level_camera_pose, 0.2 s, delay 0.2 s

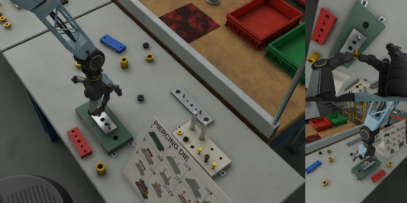R -196 1162 830, 6 100 -6, 37 3 93, 11, tips 0 -20 158, 30 95 176, 0 14 160, -30 95 176. Base. Camera 2118, 0 80 59, 100 0 0
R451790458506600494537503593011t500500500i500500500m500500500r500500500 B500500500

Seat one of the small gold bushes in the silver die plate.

R446794457505600494538504592000t500506497m500492496
